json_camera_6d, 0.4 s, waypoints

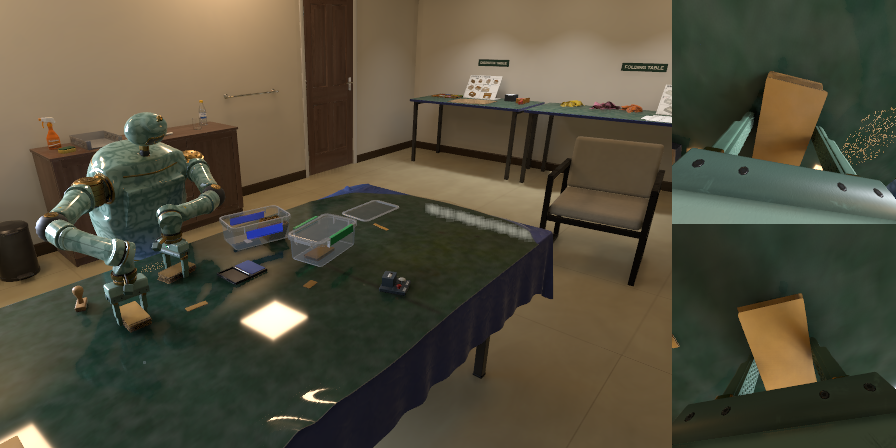R -612 277 1394, 1 93 37, -73 26 -63, 64. L -578 171 1686, 0 93 37, -85 -19 49, 80. Base. Camera 800, -1 -93 -38
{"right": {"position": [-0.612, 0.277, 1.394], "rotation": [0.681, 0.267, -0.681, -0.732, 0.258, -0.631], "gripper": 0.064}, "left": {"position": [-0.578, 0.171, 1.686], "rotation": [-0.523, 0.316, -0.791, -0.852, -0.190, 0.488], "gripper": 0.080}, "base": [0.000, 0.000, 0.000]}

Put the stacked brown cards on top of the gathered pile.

{"right": {"position": [-0.591, 0.239, 1.424], "rotation": [0.908, 0.149, -0.392, -0.420, 0.334, -0.844], "gripper": 0.056}, "left": {"position": [-0.577, 0.146, 1.677], "rotation": [-0.523, 0.319, -0.791, -0.852, -0.186, 0.489], "gripper": 0.082}, "base": [0.000, 0.000, 0.000]}
